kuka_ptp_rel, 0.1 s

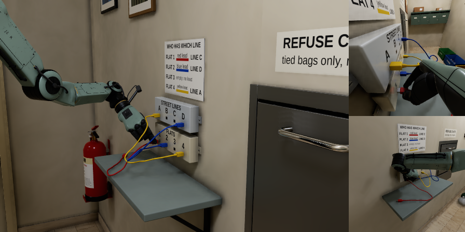R joints -48 32 55 -46 -94 151, 626 326 103, 59 6 -80, -1 -100 -8, 0, tips 14 44 148, 21 71 152, 8 54 75, -13 52 68. Torso joints 806. Camera 429 -977 434, 21 96 -18, 98 -22 0

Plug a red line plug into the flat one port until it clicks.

PTP_REL {A1 -0.70, A2 1.31, A3 -3.39, A4 -1.83, A5 -0.45, A6 0.85}
